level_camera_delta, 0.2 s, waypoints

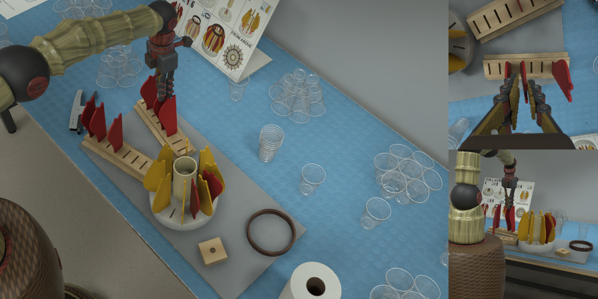R -88 1055 957, 0 100 -1, -58 1 82, 14. Base. Camera 2096, 8 81 58, 100 -9 0

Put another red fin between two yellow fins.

R503502496500500500500
